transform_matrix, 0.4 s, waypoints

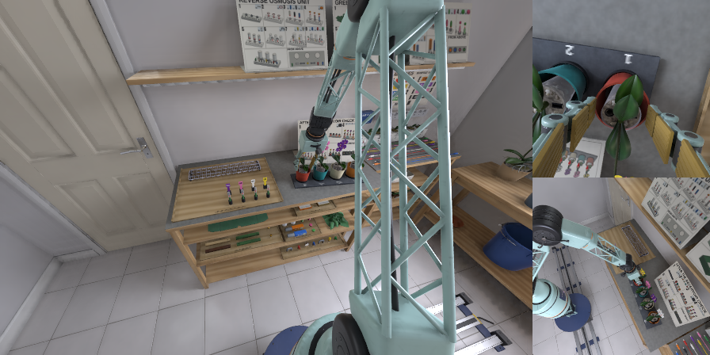R 827 -232 117, 26 -3 -96, 12 99 0, 78. Camera 62 190 744, 74 -18 -65, -24 -97 0
matrix: -0.958 0.117 0.263 0.827 0.113 0.993 -0.032 -0.232 -0.265 0.000 -0.964 0.117; gripper: 0.078

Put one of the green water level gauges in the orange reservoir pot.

matrix: -0.967 0.075 0.242 0.763 0.074 0.997 -0.016 -0.192 -0.243 0.003 -0.970 0.198
